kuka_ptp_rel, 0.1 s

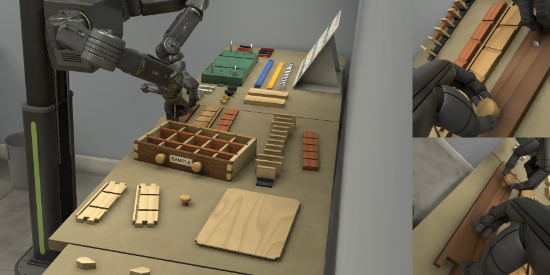R joints 98 50 -122 122 97 -34 -29, 381 -104 25, 0 -6 -100, 0 100 -6, 38, tips 13 14 104, 20 65 105, 5 65 105, -8 34 56, -18 33 50. L joints 104 33 -129 138 32 -63 103, 382 64 37, -1 1 -100, -93 38 1, 19, tips 13 -23 104, 20 -55 105, 5 -55 105, -8 -34 51, -18 -33 46. Torso joints 721. Base. Camera 883 -1866 720, -20 91 -38, 97 23 4

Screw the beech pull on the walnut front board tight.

R: GRIP(40.0)
L: PTP_REL {A1 1.10, A2 1.24, A3 -0.89, A4 -2.82, A5 7.85, A6 9.54, A7 -17.18}
L: GRIP(3.9)
L: SET_little({little_x -0.2, little_y -0.5, little_z -0.9})
